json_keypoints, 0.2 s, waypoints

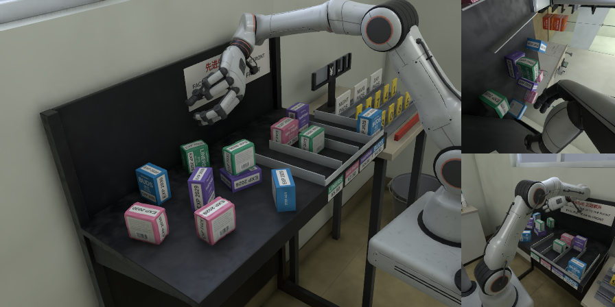R 656 304 188, 38 81 -45, -92 33 -19, 66, tips 21 23 177, 34 110 178, 9 110 178, -14 57 93, -31 55 84. Base. Camera -262 942 651, 68 -55 -48, -66 -75 -8
{"arm": {"points": [609.9, 206.8, 242.2, 695.5, 289.2, 196.3, 616.4, 317.9, 180.2], "thumb": [21.1, 23.0, 176.9], "index": [33.5, 109.9, 178.0], "middle": [9.0, 110.1, 178.0], "ring": [-13.9, 57.2, 93.5], "little": [-30.5, 55.1, 84.3]}, "base": [0.0, 0.0, 0.000]}

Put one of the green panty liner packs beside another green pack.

{"arm": {"points": [613.9, 210.3, 190.1, 706.3, 289.2, 151.5, 630.2, 327.1, 141.7], "thumb": [21.2, 22.9, 176.9], "index": [33.5, 109.4, 178.1], "ring": [-13.9, 57.3, 93.2], "little": [-30.2, 55.0, 84.2]}}
